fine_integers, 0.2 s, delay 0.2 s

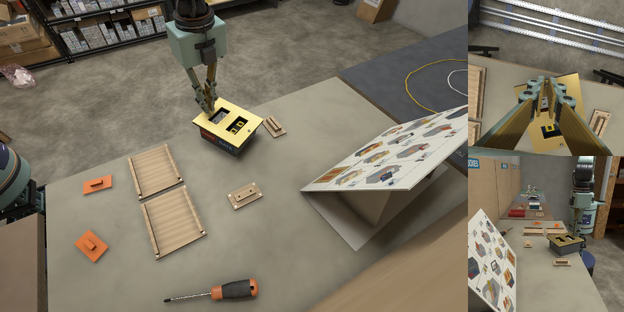R 850 -295 97, 0 0 -100, 100 9 0, 7. Base. Camera 689 -809 570, 25 52 -82, 89 -45 -1
84987,-29512,9696,21168,23190,72,718,0,0,0

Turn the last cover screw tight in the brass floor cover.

84979,-29627,9701,27607,14898,81,0,-1,9,-3
